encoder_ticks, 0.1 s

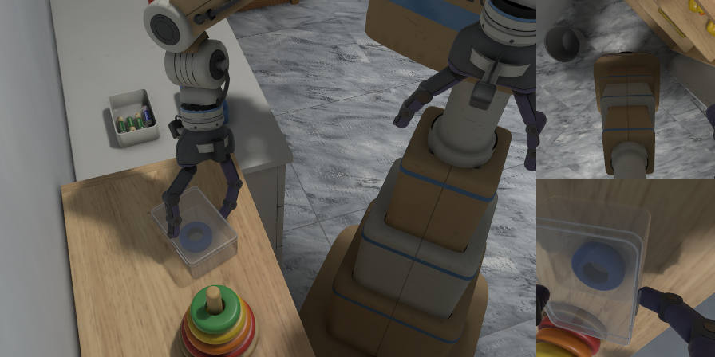R joints 105 -15 131 108 64 -20 23, 433 -304 40, 37 24 -90, -87 44 -24, 68, tips 0 -69 142, 0 16 146. L joints 140 -14 -117 81 -56 54 -81, 347 -2 273, 0 0 -100, 0 -100 0, 126, tips 0 75 146, 0 -74 147. Torso joints 678. Camera 827 -15 721, -57 -28 -78, -44 90 0
3239,1876,3543,3278,2780,1826,2313,68,0,-69,142,0,16,146,3639,1890,712,2965,1412,2659,1128,126,0,75,146,0,-74,147,678

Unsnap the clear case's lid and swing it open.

3230,1902,3544,3227,2801,1914,2355,54,0,-39,146,0,4,140,3641,1891,714,2966,1411,2660,1129,126,0,75,146,0,-74,147,678
